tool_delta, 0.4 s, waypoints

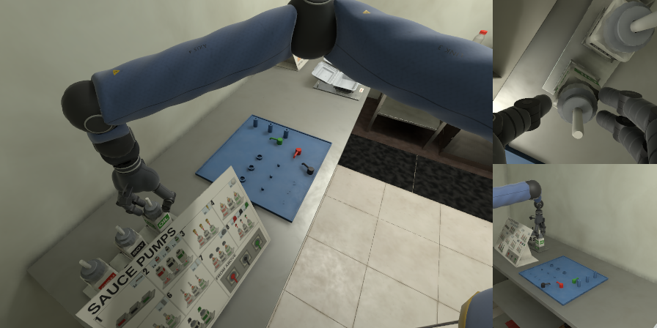R -272 591 368, 1 100 1, -100 1 4, 54, tips 0 -39 177, 15 37 179, -15 37 179. Base. Camera 729, 0 74 67, 100 -1 0

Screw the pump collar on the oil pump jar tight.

R498501500500500403501t500500500i500500500m500500500 B500500500
